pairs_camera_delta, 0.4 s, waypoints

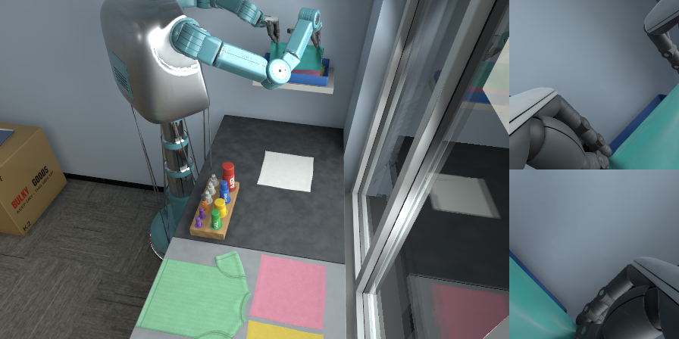R 273 -555 1564, 27 56 78, 26 -83 50, 0, tips 15 36 124, 22 46 124, 8 47 125. L 97 -580 1588, 32 62 72, -48 76 -44, 0, tips 12 -40 124, 21 -46 124, 2 -48 126. Base. Camera 1193, 2 -73 -68

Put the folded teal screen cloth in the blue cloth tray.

R: position x=+0 y=+43 z=+45 rotation rx=-0.2 ry=+0.0 rz=-0.7 thumb thumb_x=+3 thumb_y=+28 thumb_z=-12 index index_x=-3 index_y=-15 index_z=-8 middle middle_x=-3 middle_y=-9 middle_z=-5 | L: position x=+0 y=+43 z=+44 rotation rx=+0.0 ry=-0.3 rz=-0.3 thumb thumb_x=+6 thumb_y=-25 thumb_z=-11 index index_x=-2 index_y=+17 index_z=-8 middle middle_x=+2 middle_y=+9 middle_z=-5 | base forward=+0 left=+0 turn_left=+0.0
